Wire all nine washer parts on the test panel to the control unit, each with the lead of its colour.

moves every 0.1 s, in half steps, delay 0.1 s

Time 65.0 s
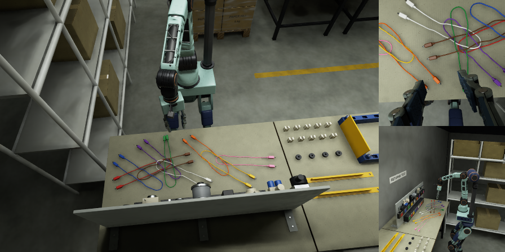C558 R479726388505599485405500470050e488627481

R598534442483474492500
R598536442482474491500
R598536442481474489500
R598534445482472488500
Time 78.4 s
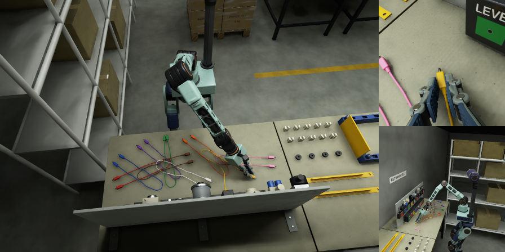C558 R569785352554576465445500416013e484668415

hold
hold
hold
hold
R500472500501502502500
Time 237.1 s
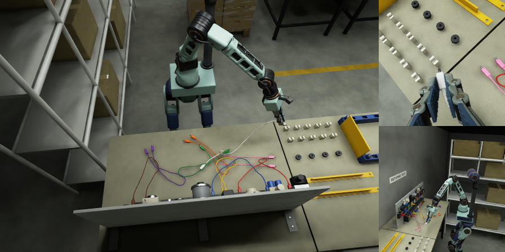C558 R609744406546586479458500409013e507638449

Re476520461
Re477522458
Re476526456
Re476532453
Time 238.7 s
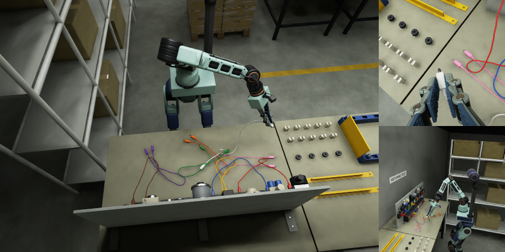C558 R588735400544583466439500421013e474649433

R420440474494534494500e449466572
R427430477494534494500e454472572
R433422479492532496500e461478564
R442414481491532497500e470482556
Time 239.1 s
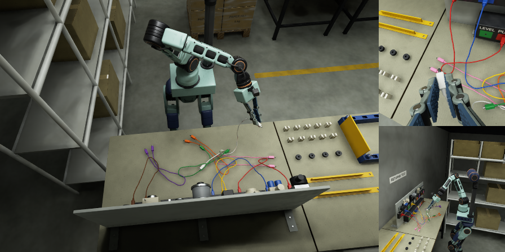C558 R570721394538579452421501439013e461642448

R452408482489532495500e479486548
R462404487489528495500e486494529
R468400488491526497500e494494523
R472398487491526497500e503488527
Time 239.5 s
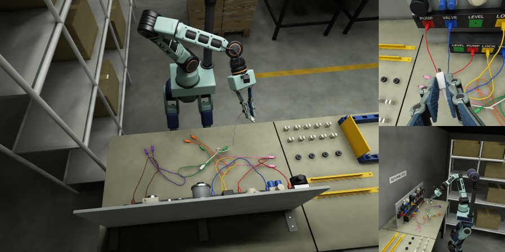C558 R558701391528574438409500459013e455639458

R476396489491524497500
R476396489489520498500
R473396489489518498500
R473398489489516498500
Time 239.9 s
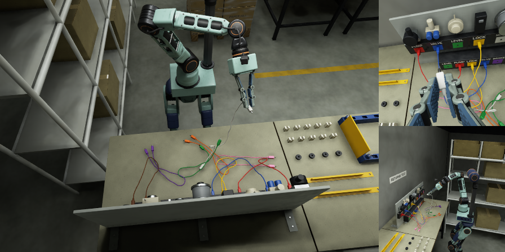C558 R552679388518568429403500475013e456637463

R474398491489514498500
R476398489489512498500
R474398491490510499500
R473398489491508501500
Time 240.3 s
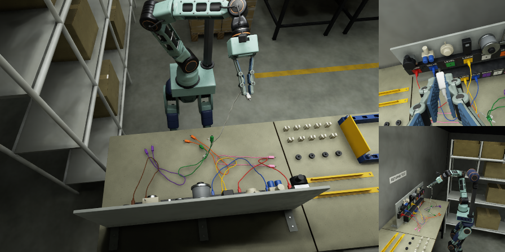C558 R546656386512563423401501485013e458635467

R474398491493506500500
R476400489493506500500
R476406489494504499500
R480420492
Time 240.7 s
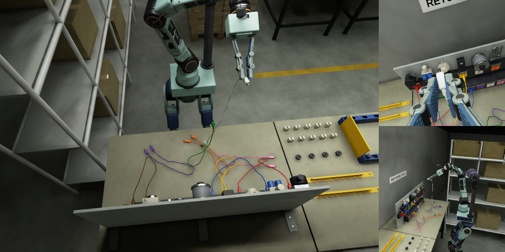C558 R541633384508559419400500490013e463633469

R487442494
R493470497
hold
hold
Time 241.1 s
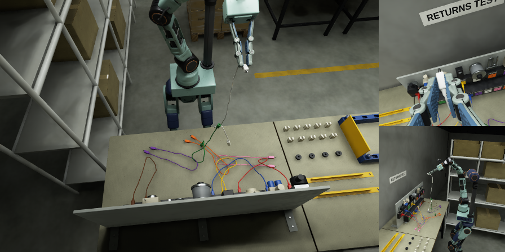C558 R537620383508558419400500491013e468631470

hold
hold
hold
R502502499
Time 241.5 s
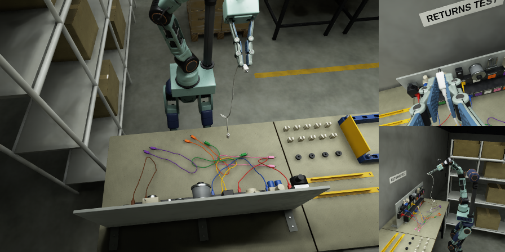C558 R537620382507557419400500491013e468631470

hold
hold
hold
hold
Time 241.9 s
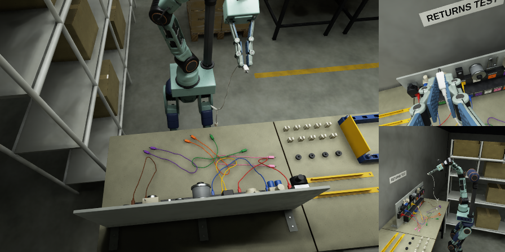C558 R538621382507558419400500491013e468631470

hold
hold
hold
hold
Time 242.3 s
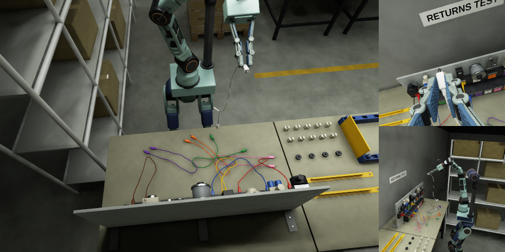C558 R538621382508558419400500491013e468631470

hold
hold
hold
hold
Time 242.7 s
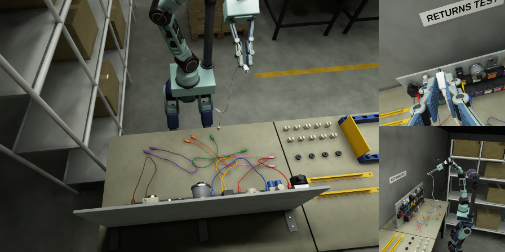C558 R538621382508558419400500491013e468631470

hold
hold
hold
hold
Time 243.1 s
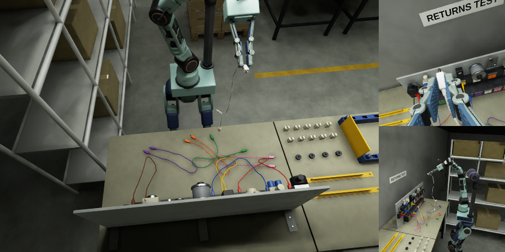C558 R538621382508558419400500491013e468631470

hold
hold
hold
hold
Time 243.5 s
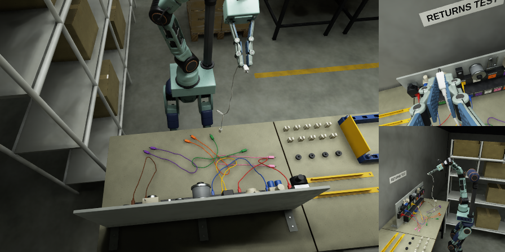C558 R538621382508558419400500491013e468631470

hold
hold
hold
hold
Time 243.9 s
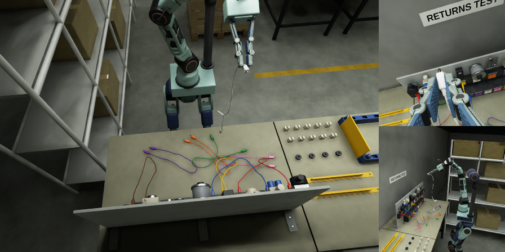C558 R538621382508558419400500491013e468631470

hold
hold
hold
hold
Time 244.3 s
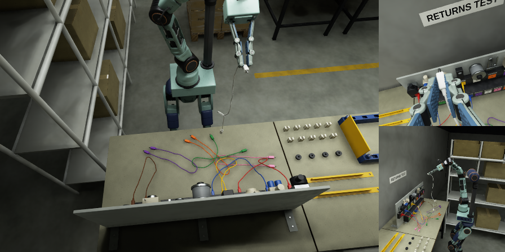C558 R538621382508558419400500491013e468631470

hold
hold
hold
hold
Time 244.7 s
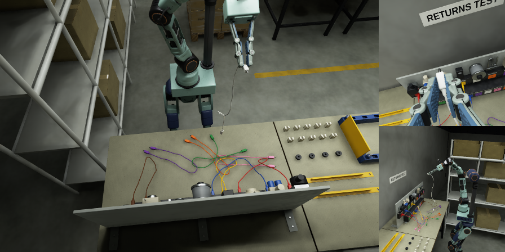C558 R538621382508558419400500491013e468631470

hold
hold
hold
hold
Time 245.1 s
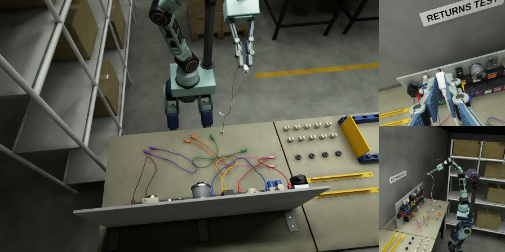C558 R538621382508558419400500491013e468631470

hold
hold
hold
hold
hold
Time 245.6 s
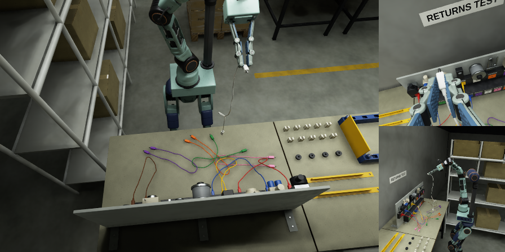C558 R538621382508558419400500491013e468631470

hold
R503502472498508501500
R507502445498514501500
R511500440500516500500
R503498447497514499500
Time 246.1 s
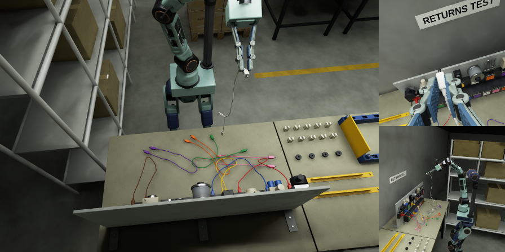C558 R538621376503558418400500497013e474630471

R496496450497514499500
R486496450497516499500
R480494448497518499500
R455496446497524499500
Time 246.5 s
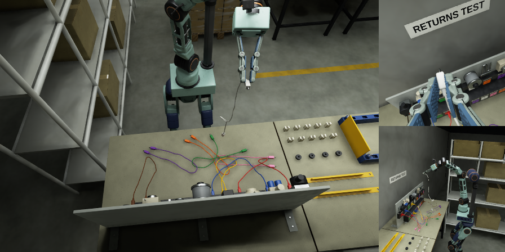C558 R537621365493557418400500508013e486628471

R431500447498530501500
R407498461497536502500
R391496477497538502500e494506487
R378496490497536502500e484500498
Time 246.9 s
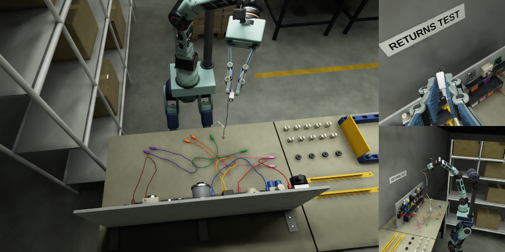C558 R523621354475556421405500530013e489631461

R373498493497534502500e479498509
R372496496497528502500e476494521
R374496498497520502500
R374496498497510502500e485486553
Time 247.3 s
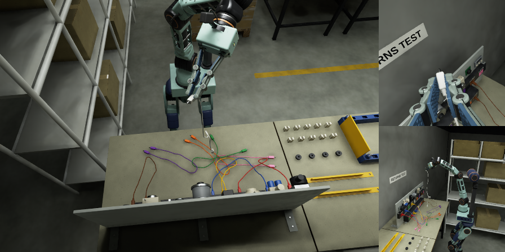C558 R495620352456553428415500552013e484631463

R376496498e497486564
R385496497498492501500e515486567
R391498495497484502500
R396498495497478502500
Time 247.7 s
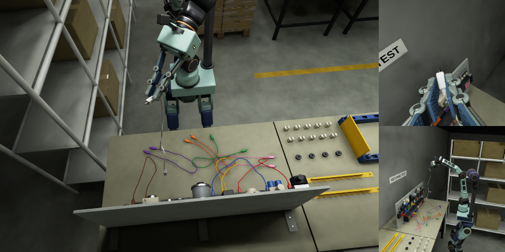C558 R468619351454552428416500554013e484627476

R397500494498472501500
R392510493498466501500
R383518494496462501500
R390524494494462502500
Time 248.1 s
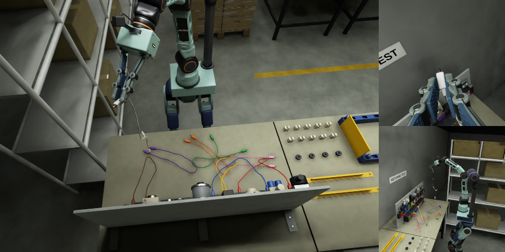C558 R444620350469551420407500536013e485627482

R402532493497464502500e412512491
R420536491497468502500e403520492
R429538494497472499500e406524493
R443540494497476499500
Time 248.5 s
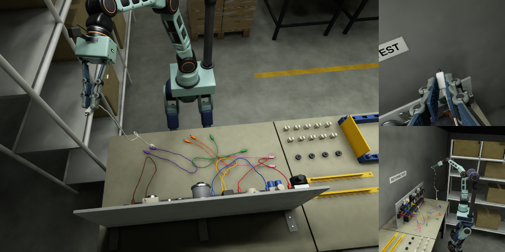C558 R422627349491548413401500510013e468629480

R451540494498480501500
R458536494498484501500
R463530496500488500500
R477518498
